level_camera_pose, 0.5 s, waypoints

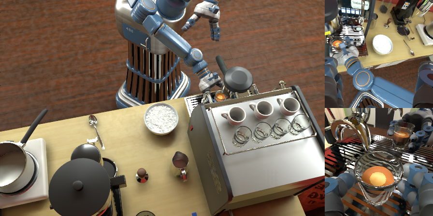R 294 1241 701, 56 34 -76, -81 0 -59, 60, tips 0 -42 116, 15 41 118, -15 41 118. L 186 986 866, -26 64 -72, -92 -38 0, 115, tips 0 72 116, 15 -71 117, -15 -71 117. Camera 1357, 2 89 46, 100 -3 0
R573810425556534424419500441060t500500500i500500500m500500500 L546747467474564428408462500115t500500500i500500500m500500500

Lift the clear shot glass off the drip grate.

R573810425555534424419500441043t500509500i500491500m500491500 L546746467
